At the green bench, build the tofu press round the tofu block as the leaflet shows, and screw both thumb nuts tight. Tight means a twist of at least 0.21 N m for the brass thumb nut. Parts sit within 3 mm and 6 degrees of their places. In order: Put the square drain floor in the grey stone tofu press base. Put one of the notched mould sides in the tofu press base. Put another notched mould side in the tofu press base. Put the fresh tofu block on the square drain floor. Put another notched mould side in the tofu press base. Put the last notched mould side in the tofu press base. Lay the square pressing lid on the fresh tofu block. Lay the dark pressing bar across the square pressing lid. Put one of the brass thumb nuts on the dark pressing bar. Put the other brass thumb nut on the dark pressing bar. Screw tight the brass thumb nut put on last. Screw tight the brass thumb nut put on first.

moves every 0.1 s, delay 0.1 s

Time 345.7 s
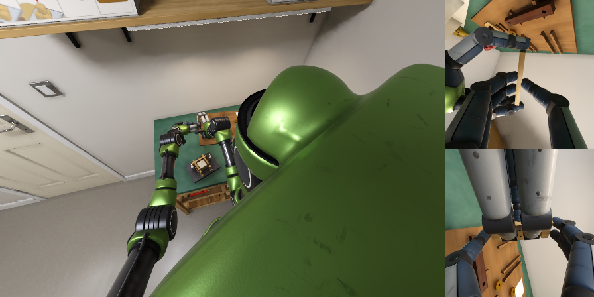C558 R467662398446537576502411545101t500441645i512559647m488559647e524654286 L463660395562537569422527556003t500510645i512490647m488490647e452625261 E446557

hold
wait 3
R502498496
R505496492
R511493486499501501500
R520489480498503501500
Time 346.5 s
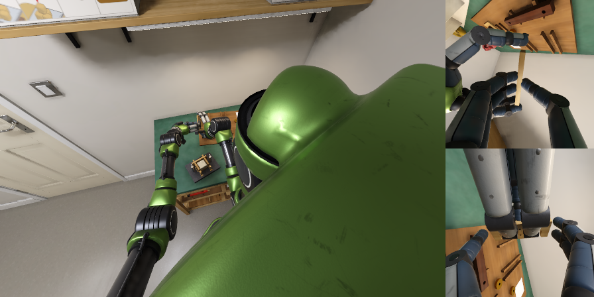C558 R468662397446537576502411545107t500437645i512562647m488561647e524654284 L463660395562537569422527556003t500510645i512490647m488490647e452625261 E446557

R530488481493508503500 L501497495499500501500
R539490490487514506500 L504494490498501503500
R544493502481521509500 L509490481496502507500t500488495i500511495m500511495
R544495513477527511500 L515484469494504511500
R540497520475531512500 L519479457491506517500
